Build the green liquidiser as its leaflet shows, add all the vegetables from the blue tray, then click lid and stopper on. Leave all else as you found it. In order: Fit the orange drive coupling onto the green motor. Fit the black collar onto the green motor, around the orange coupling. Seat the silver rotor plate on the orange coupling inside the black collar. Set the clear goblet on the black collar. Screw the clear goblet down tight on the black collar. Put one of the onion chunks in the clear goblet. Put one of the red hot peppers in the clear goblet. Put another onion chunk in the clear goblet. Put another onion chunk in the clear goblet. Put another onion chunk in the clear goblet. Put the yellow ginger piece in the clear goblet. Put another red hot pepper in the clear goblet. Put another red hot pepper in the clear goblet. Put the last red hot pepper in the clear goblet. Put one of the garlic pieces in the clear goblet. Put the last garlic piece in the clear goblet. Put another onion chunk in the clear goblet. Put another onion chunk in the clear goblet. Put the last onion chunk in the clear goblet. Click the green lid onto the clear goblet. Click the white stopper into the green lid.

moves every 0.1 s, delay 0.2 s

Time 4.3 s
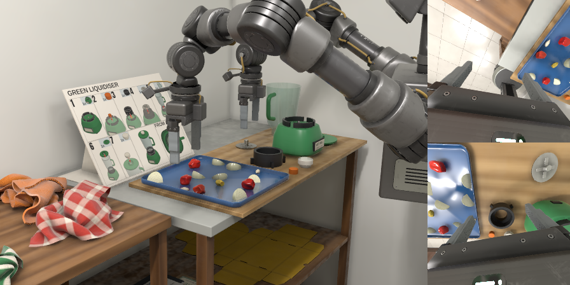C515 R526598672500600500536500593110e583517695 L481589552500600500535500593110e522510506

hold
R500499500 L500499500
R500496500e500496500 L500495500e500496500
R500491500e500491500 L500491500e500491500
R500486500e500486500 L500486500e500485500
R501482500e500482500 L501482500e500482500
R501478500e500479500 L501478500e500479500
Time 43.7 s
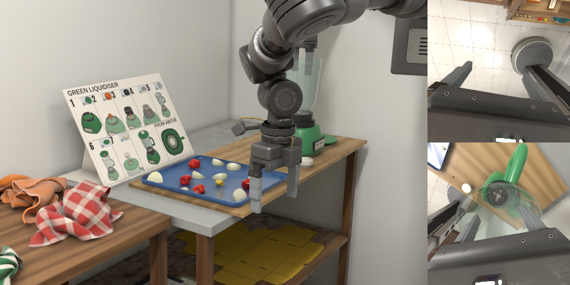C515 R569561698500600500463500593085e617471729 L527600509499600500568501573110e528500457

R500499500500444500500
R500499500500444500500
R500500500500443500500e499499499
R500500500500443500500
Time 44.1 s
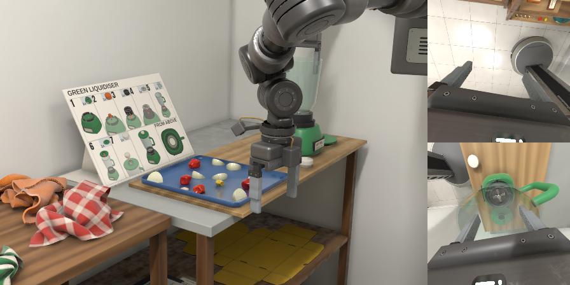C515 R569561698500600500408500540085e616470729 L527600509499600500568501573110e527500457

R500500500500443501500e501496499
R500500500500443501500
R501500500500443500500
R500500500500443500500
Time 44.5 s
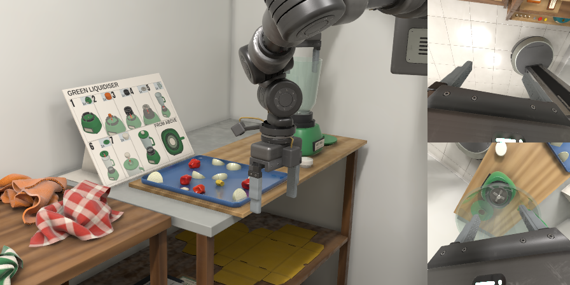C515 R569561698500600500407500462085e616469729 L527600509499600500568501573110e527500457

R500500500500444500500e500495499
R500500500500444500500
R500499500500444500500
R500500500500444500500
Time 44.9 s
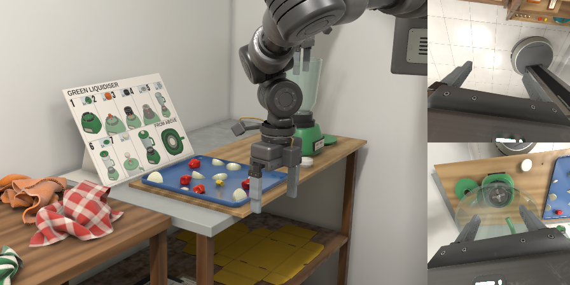C515 R569561698500600500462500407085e616468728 L527600509499600500568501573110e528500457

R500500500500443500500e499498499
R500500500500443500500
R500500500500443500500e500496499
R501500500500445500500
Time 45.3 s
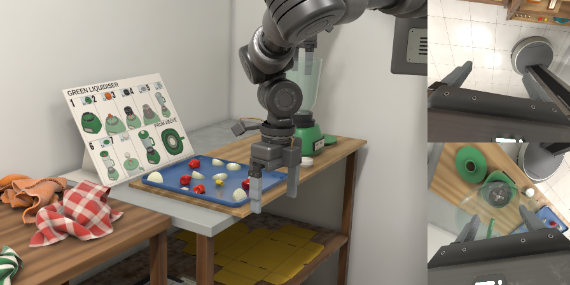C515 R569561698500600500539500408085e616468728 L527600509499600500568501573110e528500457

R501500500500454500500
R500499500500467501508
R500500500500482500500
R500500500500493500500
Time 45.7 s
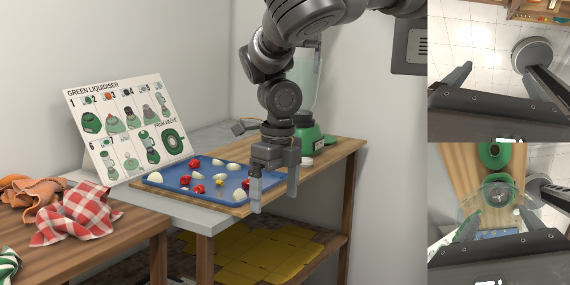C515 R569561698500600500591500459085e616467728 L527600509499600500568501573110e528500457

hold
hold
hold
R500500500500511500514e499498499
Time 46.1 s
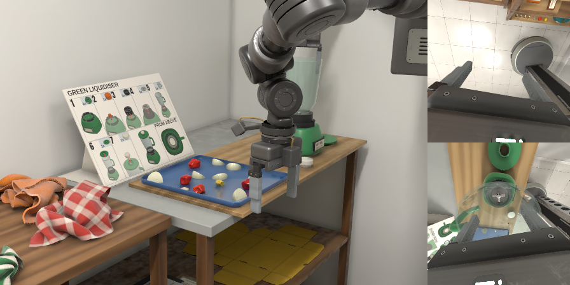C515 R569561698500600500597500475091e616467728 L527600509499600500568501573110e528500457

R500500500500523500500
R500500500500538500500
R500500500500548500500e499502500
R500500500500553500500
